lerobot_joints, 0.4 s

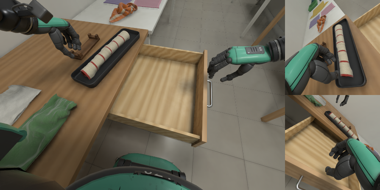R joints 35 33 -4 101 88 -99 -54, 471 -191 933, 2 25 -97, 8 96 25, 32, tips 15 24 124, 21 70 126, 4 70 125, -12 71 122, -27 73 109. L joints 54 105 -38 134 77 -56 43, 436 332 1010, 8 0 -100, -100 0 -8, 26, tips 15 -26 124, 21 -68 125, 4 -67 125, -13 -68 122, -28 -70 109. Torso joints 223. Base. Head 11 49. Camera 138 16 1260, 53 13 -84, 20 -98 -3
{"right_j1.pos": 35.2, "right_j2.pos": 33.4, "right_j3.pos": -3.9, "right_j4.pos": 101.2, "right_j5.pos": 88.4, "right_j6.pos": -99.3, "right_j7.pos": -54.1, "right_grip.pos": 33, "right_thumb_x.pos": 14.7, "right_thumb_y.pos": 23.6, "right_thumb_z.pos": 124.2, "right_index_x.pos": 21.3, "right_index_y.pos": 70.2, "right_index_z.pos": 125.6, "right_middle_x.pos": 4.0, "right_middle_y.pos": 70.1, "right_middle_z.pos": 125.0, "right_ring_x.pos": -12.4, "right_ring_y.pos": 70.5, "right_ring_z.pos": 121.9, "right_little_x.pos": -27.5, "right_little_y.pos": 72.7, "right_little_z.pos": 109.5, "left_j1.pos": 53.8, "left_j2.pos": 104.7, "left_j3.pos": -37.7, "left_j4.pos": 134.0, "left_j5.pos": 76.8, "left_j6.pos": -55.5, "left_j7.pos": 42.6, "left_grip.pos": 27, "left_thumb_x.pos": 15.3, "left_thumb_y.pos": -26.2, "left_thumb_z.pos": 124.4, "left_index_x.pos": 21.1, "left_index_y.pos": -67.7, "left_index_z.pos": 125.3, "left_middle_x.pos": 4.3, "left_middle_y.pos": -67.3, "left_middle_z.pos": 125.0, "left_ring_x.pos": -12.8, "left_ring_y.pos": -67.8, "left_ring_z.pos": 121.5, "left_little_x.pos": -27.7, "left_little_y.pos": -69.8, "left_little_z.pos": 109.0, "t1.pos": 223.5, "forward.pos": 0.0, "left.pos": 0.0, "turn_left.pos": 0.0, "pan.pos": 11.5, "tilt.pos": 48.7}

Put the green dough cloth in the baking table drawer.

{"right_j1.pos": 42.7, "right_j2.pos": 30.0, "right_j3.pos": -13.4, "right_j4.pos": 107.5, "right_j5.pos": 82.5, "right_j6.pos": -99.6, "right_j7.pos": -41.6, "right_grip.pos": 33, "right_thumb_x.pos": 14.7, "right_thumb_y.pos": 24.1, "right_thumb_z.pos": 124.4, "right_index_x.pos": 21.0, "right_index_y.pos": 70.6, "right_index_z.pos": 125.6, "right_middle_x.pos": 3.8, "right_middle_y.pos": 70.6, "right_middle_z.pos": 125.2, "right_ring_x.pos": -12.4, "right_ring_y.pos": 71.3, "right_ring_z.pos": 121.2, "right_little_x.pos": -27.5, "right_little_y.pos": 72.7, "right_little_z.pos": 109.5, "left_j1.pos": 53.8, "left_j2.pos": 104.7, "left_j3.pos": -37.8, "left_j4.pos": 134.0, "left_j5.pos": 76.8, "left_j6.pos": -55.5, "left_j7.pos": 42.6, "left_grip.pos": 27, "left_thumb_x.pos": 15.4, "left_thumb_y.pos": -25.6, "left_thumb_z.pos": 124.7, "left_index_x.pos": 20.9, "left_index_y.pos": -68.4, "left_index_z.pos": 125.3, "left_middle_x.pos": 4.3, "left_middle_y.pos": -67.3, "left_middle_z.pos": 125.1, "left_ring_x.pos": -12.7, "left_ring_y.pos": -67.6, "left_ring_z.pos": 122.1, "left_little_x.pos": -27.5, "left_little_y.pos": -69.6, "left_little_z.pos": 108.9, "t1.pos": 223.5, "forward.pos": 0.0, "left.pos": -0.1, "turn_left.pos": 0.0, "pan.pos": 11.4, "tilt.pos": 48.7}
